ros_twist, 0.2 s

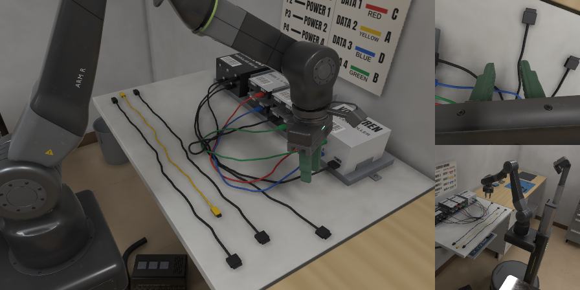R 561 -197 107, 7 -15 -99, -92 -40 0, 33. Base. Camera 114 -567 575, 41 69 -59, 86 -51 1

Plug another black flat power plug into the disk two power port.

twist: {linear: {x: -0.040, y: -0.194, z: -0.110}, angular: {x: 0.04, y: 0.01, z: -0.52}}
gripper: {position: 0.033}
cmd_vel: {linear: {x: 0.000, y: 0.000}, angular: {z: 0.00}}
